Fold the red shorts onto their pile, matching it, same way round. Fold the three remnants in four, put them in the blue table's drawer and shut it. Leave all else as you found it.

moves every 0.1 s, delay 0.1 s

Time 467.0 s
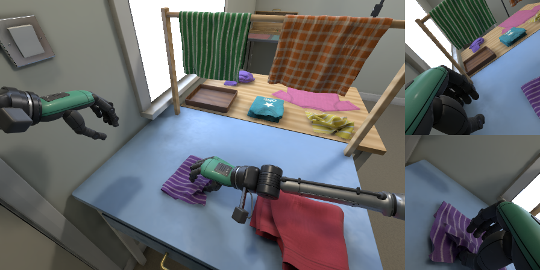C540 R498619333460588525425453546030t515524625i521569625m504569626r488570622l473572609e604561270 L443567335525593525456534417024t515473624i521434625m504433625r488433621l473431609e403592250 E506532

hold
hold
R499501500498500496500
R498502501495500492500
R497501501494500490500
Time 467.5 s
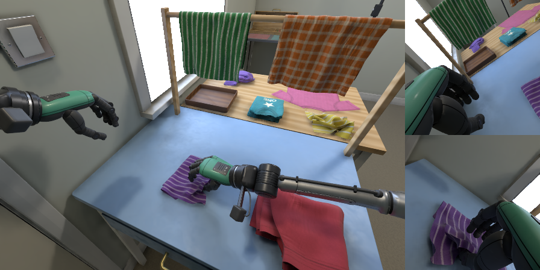C540 R497620333462589524424455547030t515524625i521569625m504569626r488570622l473572609e602560271 L443567335525593525456534417024t515473624i521434625m504433625r488433621l473431609e403592250 E506532

R497501501494500490500
R498501501494500490500e485472518
R499501501494500490500
R500500501496500493500
hold
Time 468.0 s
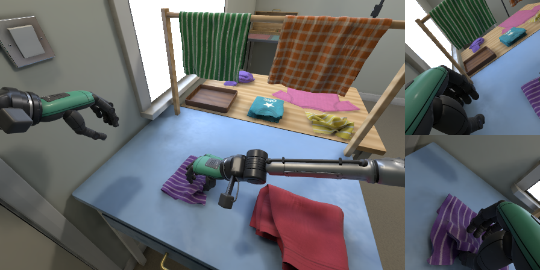C540 R496621334479597513417475551030t515524625i521569625m504569626r488570622l473572609e595546280 L443567335525593525456534417024t515473624i521434625m504433625r488433621l473431609e403592250 E506532

hold
hold
R501500499t500506500i500495500m500494500r500495500l500495500
R502500498
R502500498i500495500m500494500r500495500l500495500
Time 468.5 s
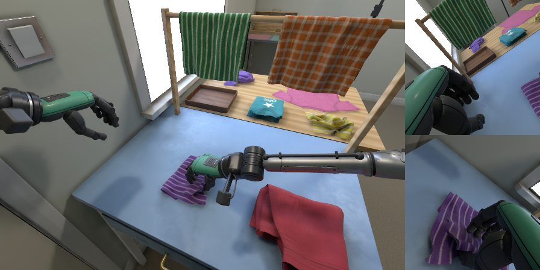C540 R497621334481597512417478551028t515525625i521569625m504568626r488569622l473571609e595545281 L443567335525593525456534417024t515473624i521434625m504433625r488433621l473431609e403592250 E506532

R502500499t500505500i500495500m500494500r500495500l500495500
R503501498t500504500i500495500m500494500r500495500l500495500
R503501498t500505500i500495500m500494499r500495500l500495500
R502500498t500505500i500494500m500494499r500495500l500495500
R502500498t500505500i500494500m500494500r500495500l500495500
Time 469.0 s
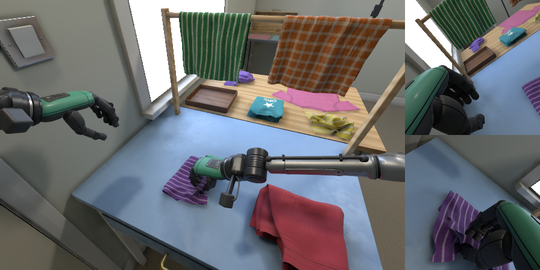C540 R498622333481597512417478551011t515533625i521560626m504558626r488561622l472563609e596545280 L443567335525593525456534417024t515473624i521434625m504433625r488433621l473431609e403592250 E506532

R503500498t500505500i500494500r500495500l500495500
R503501498t500505500i500494500m500495500r500495500l500495500
R502501499t500506499i500494499m500494499r500495500l500495500
Rt500508499i500492498m500493499r500495500l500495500
Rt500507499i500496499m500498499r500493500l500494500
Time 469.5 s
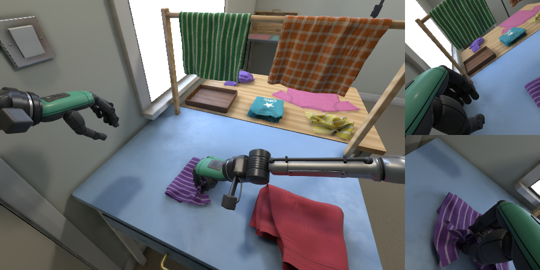C540 R499622332481597512417477551001t515537625i521554626m504553626r488554622l472555609e597545279 L443567335525593525456534417024t515473624i521434625m504433625r488433621l473431609e403592250 E506532

Rt501514495i499492497m500496497l500495500
Rt502523491i498487495m500494496
Rt502527489i498484494m500491496
hold
hold
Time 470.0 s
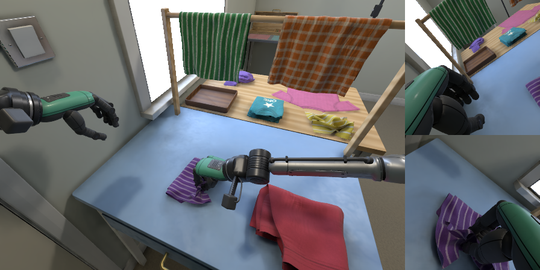C540 R499621332481597512417477551000t515538625i521553626m503552626r488547622l472549609e597545279 L444567335525593525456534417024t515473624i521434625m504433625r488433621l473431609e403592250 E506532

hold
R501498500500500501500
R500493500501500502500
R498488501501500502500
R496485502501500502500i499485494
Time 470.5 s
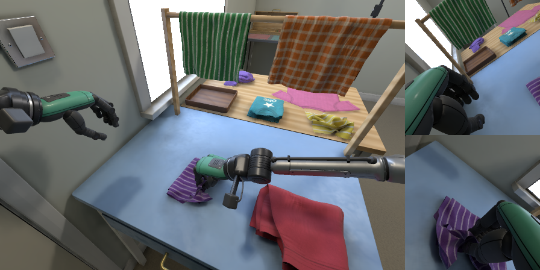C540 R499619332479597513417475551000t515538626i521552626m503552627r488547622l472549609e598545279 L443567335525593525456534417024t515473624i521434625m504433625r488433621l473431609e403592250 E506532

R494483503502500503500
R493483504502500503500
R491482506t502528489m502491495
R489482506
R493488504
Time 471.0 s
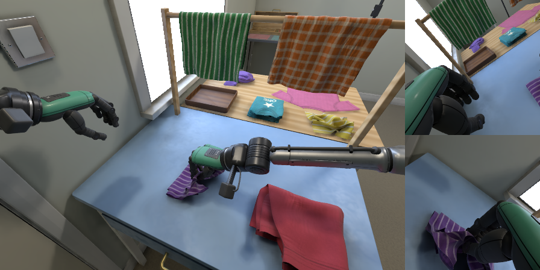C540 R495610335475596515418471550000t515538626i524551626m503552627r488547622l472549609e598542279 L443567335525593525456534417024t515473624i521434625m504433625r488433621l473431609e403592250 E506532

hold
R500499500
hold
hold
R504505498
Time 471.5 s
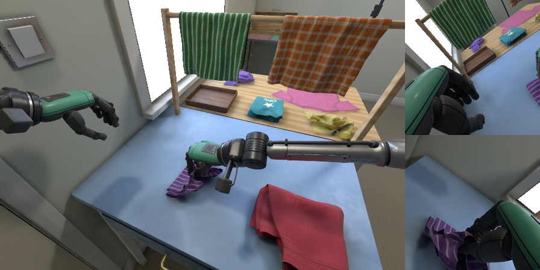C540 R494608335475596515418471550000t515538626i524551626m504552627r488547622l472549609e596541280 L443567335525593525456534417024t515473624i521434625m504433625r488433621l473431609e403592250 E506532

R508510496
R508512495
R506511494
R504506496
hold
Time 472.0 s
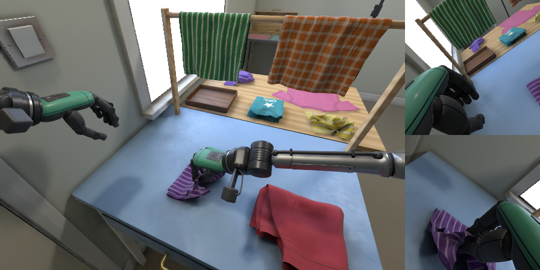C540 R497613333475596515418471550000t515538626i524551626m504552627r488547622l472549609e599544278 L443567335525593525456534417024t515473624i521434625m504433625r488433621l473431609e403592250 E506532

R500500500
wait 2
Rt501518494i497496499m500500499
Rt498497499i499504501m500504500
Ri499504501m500504500
Rt499496499i499504501m500502499
Rt499496499i499504501m500500499
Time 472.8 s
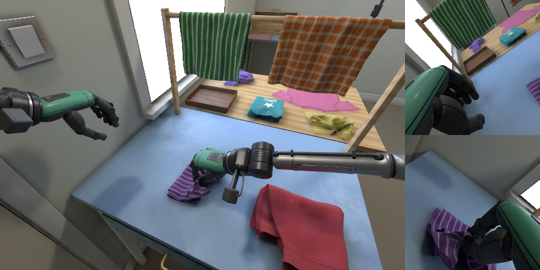C540 R497613333475596515418471550001t514538625i523552626m504555627r488547622l472549609e599544278 L443567335525593525456534417024t515473624i521434625m504433625r488433621l473431609e403592250 E506532

Ri499504501
Ri499504501
Rt500499500i499504501
Ri500504501
Ri500504501
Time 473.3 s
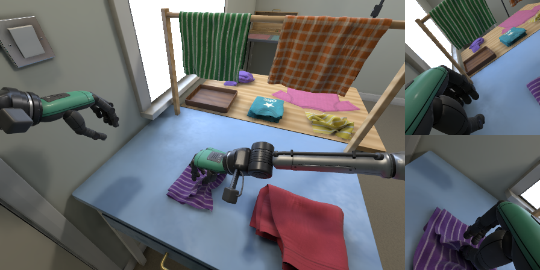C540 R497613333475596515418471550009t513533624i521558628m504556626r488547622l472549609e599544278 L443567335525593525456534417024t515473624i521434625m504433625r488433621l473431609e403592250 E506532

Ri500504500
Ri500504500
R499500500
R497502500
R495504500501500501500
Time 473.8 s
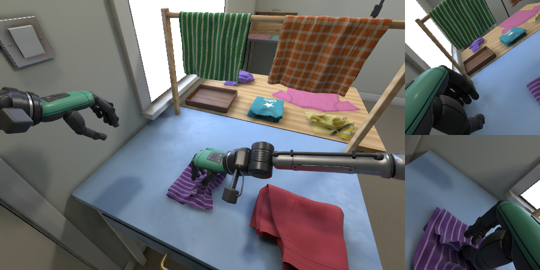C540 R497613333475596515418471550010t513533624i521560628m504556626r488547622l472549609e599544278 L443567335525593525456534417024t515473624i521434625m504433625r488433621l473431609e403592250 E506532

R494504498501502502500
R494503496502505503500
R494501494503507504500
R495500493503507504500
R496500493503507504500
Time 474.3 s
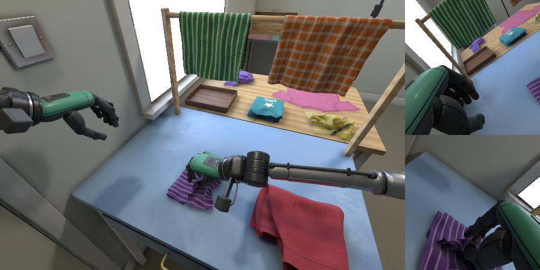C540 R494615332473594519423467554010t513533624i521560628m504556626r488547622l472549609e600555275 L443567335525593525456534417024t515473624i521434625m504433625r488433621l473431609e403592250 E506532

R497500494503507503500
R498500497502504502500
R499499499
hold
hold
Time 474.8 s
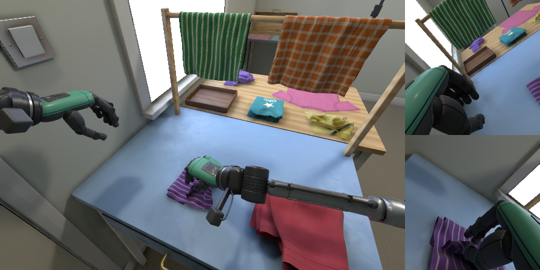C540 R492615330470592525429461559010t513533624i521560628m504556626r488547622l472549609e601565270 L443567335525593525456534417024t515473624i521434625m504433625r488433621l473431609e403592250 E506532

R500501499t502503501i500487497m500496500
R500501498t502505500m500494499
R499501497t502506500i500489497
Rt501507500m500494500
R499500498
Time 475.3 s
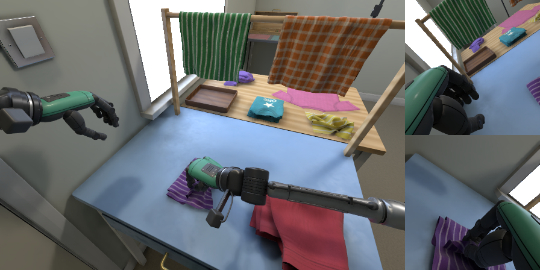C540 R492616329470592525429461559000t515536625i521549625m504550625r488547622l472549609e601565270 L443567335525593525456534417024t515473624i521434625m504433625r488433621l473431609e403592250 E506532

R500500498t500507499
R501500498t500507499
Rt501510497i499495498m500498498
Rt502516495i499492497m500496498
Rt502519493i499489496m501495497
hold
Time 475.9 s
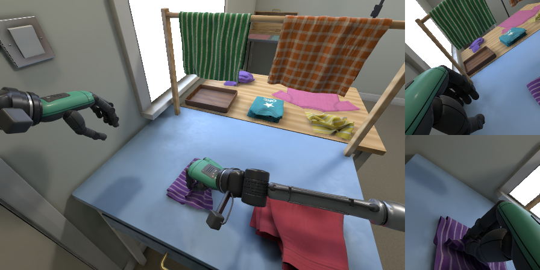C540 R492616328470592525429461559000t515539625i521550626m504548626r488547622l472549609e601566269 L443567335525593525456534417024t515473624i521434625m504433625r488433621l473431609e403592250 E506532

hold
Ri497490496
R501500499
R502501497501502501500
R504502494501505502500
R505502492501506502500
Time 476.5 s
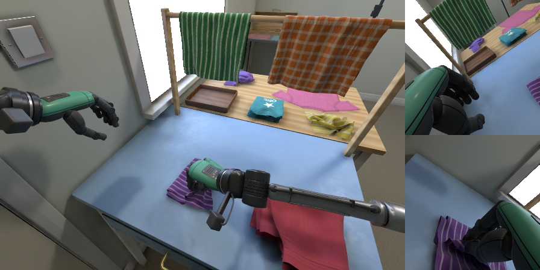C540 R493616328470592526430460560000t515540625i521549625m505548626r488547622l472549609e601567268 L443567335525593525456534417024t515473624i521434625m504433625r488433621l473431609e403592250 E506532

R505502492502505502500
R505502493502505502500
R505502493502505502500
R504503493502505502500
R504503493502504501500
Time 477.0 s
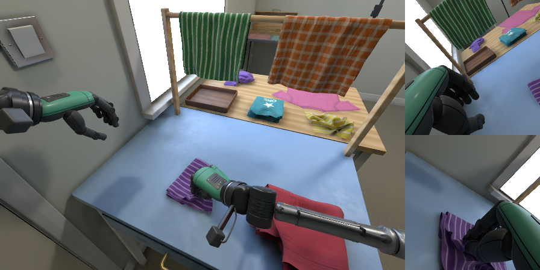C540 R495617324470590531437457565000t515540625i521550625m505548626r488547622l472549609e603574261 L443567335525593525456534417024t515473624i521434625m504433625r488433621l473431609e403592250 E506532

R504503493501504501500
R504503493501504501500
R504503493502504501500e503506491
R504503493502503501500e503505492
hold
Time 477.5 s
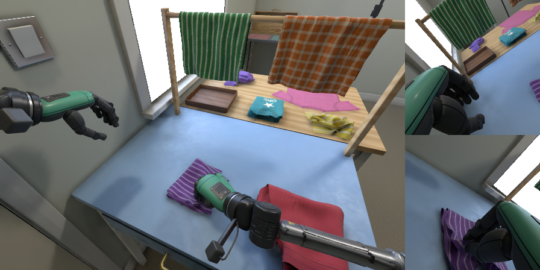C540 R498619320470588537444453568000t515540625i521550625m505548626r488547622l472549609e605579254 L443567335525593525456534417024t515473624i521434625m504433625r488433621l473431609e403592250 E506532

R501500499
hold
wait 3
R500500502t501514494i499492497m500498498r500502500l500502500
R500500504t501503498i500505501m499507500r499511501l499507501
Rt500489499i500515501m499518500r500515500l499518501
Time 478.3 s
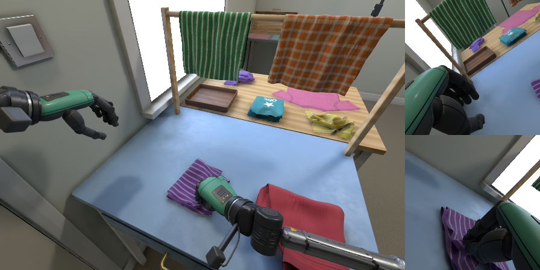C540 R498619319470588538445452568000t515540625i521550625m505548625r488547622l472549609e605579253 L443567335525593525456534417024t515473624i521434625m504433625r488433621l473431609e403592250 E506532

R500499502t500485500i500515500m500516501r500517500l499520500
R501498499497499498500t501484500i500518499m500514500l501513499
R503498496495498496500t500491500i500510499m500508500r500510500l501506499
R506498494494497495500l501503499
R508497492494496495500
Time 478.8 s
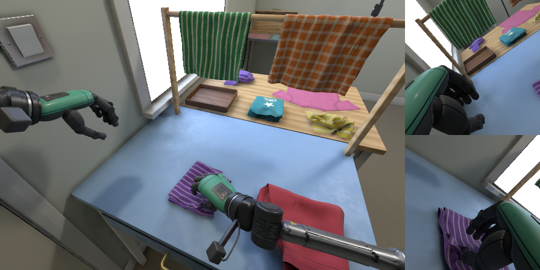C540 R499619319472590534443456569028t515525624i521568626m504567625r487566622l472569609e605577255 L443567335525593525456534417024t515473624i521434625m504433625r488433621l473431609e403592250 E506532

R511494491493495494500l500502500
R513492491492494493500
R513486496493493493500
R515480502495493494500
R518476512496493496500
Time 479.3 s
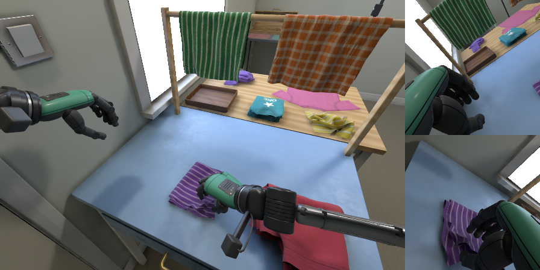C540 R505615315481596520432472568030t515524624i521569625m504569625r487570622l472572609e611565259 L443567335525593525456534417024t515473624i521434625m504433625r488433621l473431609e403592250 E506532

R522476521496494497500
R522483525497494497500
R520490522498494498500
R512495513499496499500e502487502
hold
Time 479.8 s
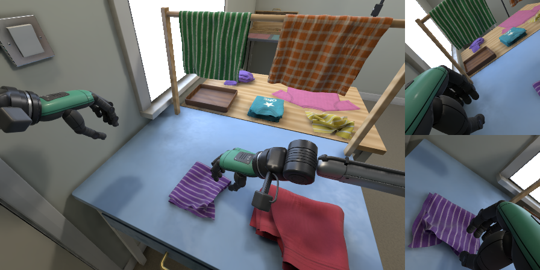C540 R516605325485598513423480560030t515524624i521569625m504569625r487570622l472572609e614550262 L443567335525593525456534417024t515473624i521434625m504433625r488433621l473431609e403592250 E506532

R500500500
hold
hold
hold
R495510498501500502500t500495500i500506500m500506500r500505500l500506500
R490520495502500504500t500493500i500507500m500507500r500507500l500507500
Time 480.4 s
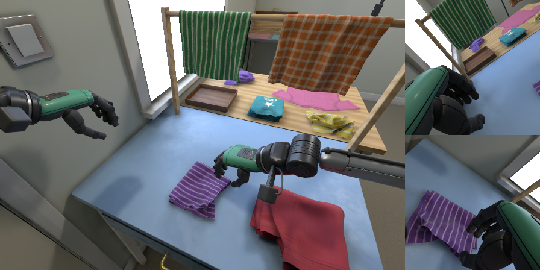C540 R517605326484598513422480559031t515524624i521569625m504569625r487570622l472572609e615549262 L443567335525593525456534417024t515473624i521434625m504433625r488433621l473431609e403592250 E506532

R488524494503501504500t500494500
R488522495504501504500
R491516497
R496511500
R498508502
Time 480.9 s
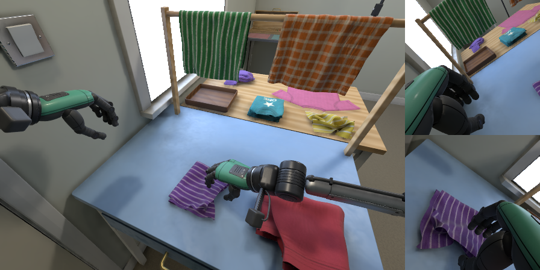C540 R511616324479596517424473559044t515518624i521576625m504576625r487577622l472579609e612558261 L443567335525593525456534417024t515473624i521434625m504433625r488433621l473431609e403592250 E506532

R498508501
R499508501
R499507502
R499504501
hold
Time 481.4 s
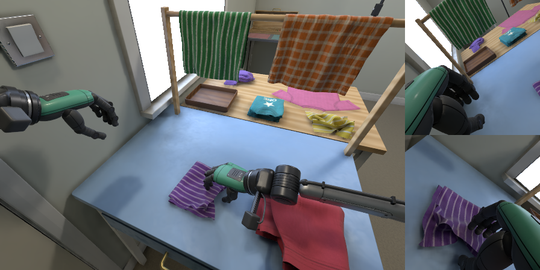C540 R511620325479596517424473559044t515518624i521576625m504576625r487577622l472579609e611560262 L443567335525593525456534417024t515473624i521434625m504433625r488433621l473431609e403592250 E506532

hold
R499501501t500506500i500494500m500494500r500494500l500495500
R498502501t500511500i500489500m500488500r500488500l500489500
R497502502t500512500i500488500m500488500r500487499l500488500
R497501502t500501500i500499500m500499500r500494499l500493500
R497501502t501507499i500496499m500498499r500494500l500494500
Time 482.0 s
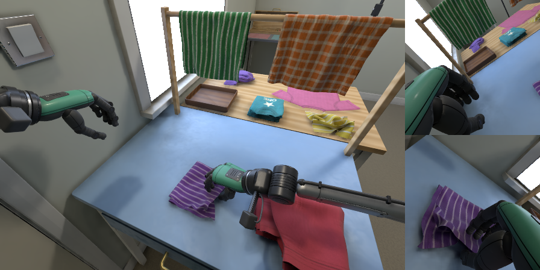C540 R510621325479596517424473559023t515528624i521566626m504565626r487566622l472568609e610561263 L443567335525593525456534417024t515473624i521434625m504433625r488433621l473431609e403592250 E506532

R498501502t502514496i500492497m500496498r500495500l500495500
R498501502t502520494i500488497m500493498
R498500502
R497500502i500495499m500497499r500498500l500498500
Rt500504499i499496499m500497500r500498500l500498500
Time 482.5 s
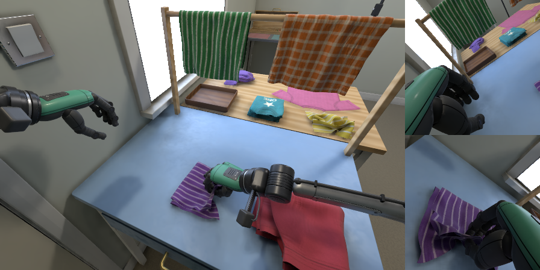C540 R509621326479596517424473559001t516543619i521557623m504561624r487560621l472562609e609561264 L443567335525593525456534417024t515473624i521434625m504433625r488433621l473431609e403592250 E506532

R499500501l500498500
Rr500498500l500498500
Rt500501501i500497500r500498500l500498500
Rt500497502i500498500r500498500l500498500
Rt500495503i501499501m500500501r500498500l500498500
Rt500495502r500498500l500498500
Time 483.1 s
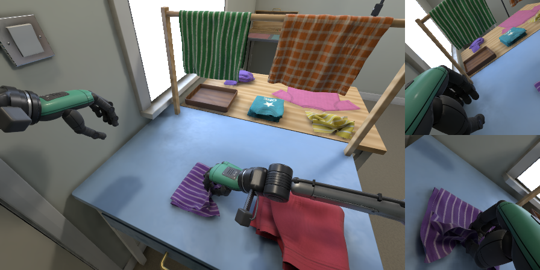C540 R508622327479596517424473559000t516543621i520557624m504558624r487557622l472559609e608562264 L443567335525593525456534417024t515473624i521434625m504433625r488433621l473431609e403592250 E506532

Rt500495502r500498500l500498500
Rm500499500r500498500l500498500
Rl500498500
hold
Rt500501500r500499500
R499500500t500506498i499496499m500498500
R498500501t501513495i499493498m500496499
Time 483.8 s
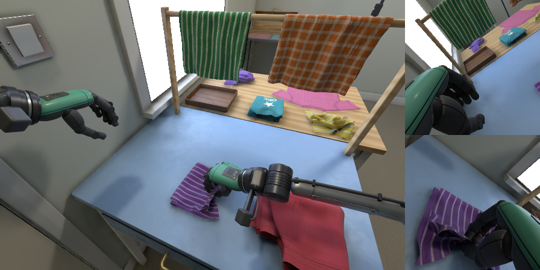C540 R508622327479596517424473559005t516537623i521557625m504558624r487554622l472555609e608562264 L443567335525593525456534417024t515473624i521434625m504433625r488433621l473431609e403592250 E506532

R498500501t501516494i499491497m500495498r500499500l500499500
R498500501
R499500501
Ri500491497m501497499r500499500l500499500
R500500500t501514495
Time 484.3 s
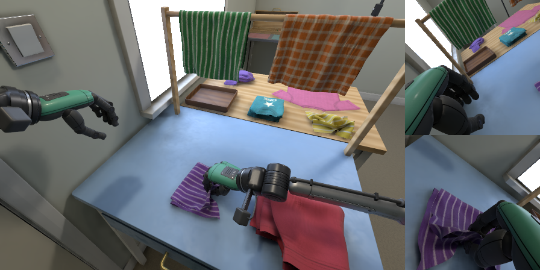C540 R507622328479596517424473559000t516541622i520556625m504555624r487552622l472554609e607562265 L443567335525593525456534417024t515473624i521434625m504433625r488433621l473431609e403592250 E506532

hold
Ri499490496m500496499r500499500l500499500
Rt501514494
Rr500499500l500499500
Ri500489496m500496498r500499500
R500499500t502515494
R499496501
R497493502
R497492502t501515494
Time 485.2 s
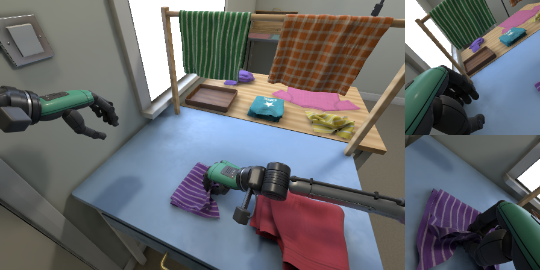C540 R507621328479596517424473559000t516542623i521556625m504554624r487550622l472553609e607562265 L443567335525593525456534417024t515473624i521434625m504433625r488433621l473431609e403592250 E506532

R497491502m500496499
R495489503499499499500l500499500
R492488504
R492488505498499498500m501497499r500499500e493489512
R492487506498499498500i499488496e492487512
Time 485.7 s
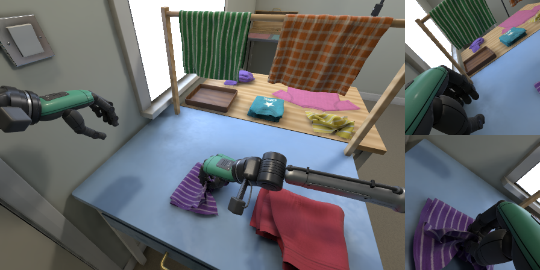C540 R504615330480597516423474558000t516543623i521556625m504552624r487550622l472552609e606559268 L443567335525593525456534417024t515473624i521434625m504433625r488433621l473431609e403592250 E506532

R492486506499499498500
R492487505499498498500
R492488505498498498500t501515494l500499500
R492488505498499498500m500497499
R495492503
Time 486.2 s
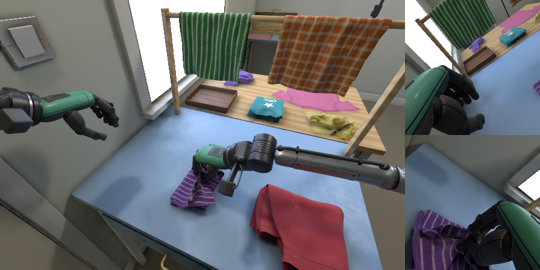C540 R500610333483598512421479557000t516543623i522555626m505552624r487549622l472551609e601554274 L443567335525593525456534417024t515473624i521434625m504433625r488433621l473431609e403592250 E506532

R498497501500500499500r500499500
hold
hold
hold
hold
